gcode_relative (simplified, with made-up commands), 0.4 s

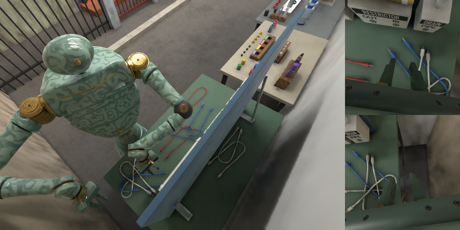R 454 -225 994, 44 25 -86, 47 -88 -1, 30. L 438 59 942, 35 10 -93, 25 -97 -1, 30. Base. Camera 682 92 1859, -46 22 -86, 51 86 -6

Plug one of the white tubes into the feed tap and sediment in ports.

T2 G91 G1 X31.6 Y-57.8 Z-52.6 A2.0 B-6.3 C4.2 S29.9
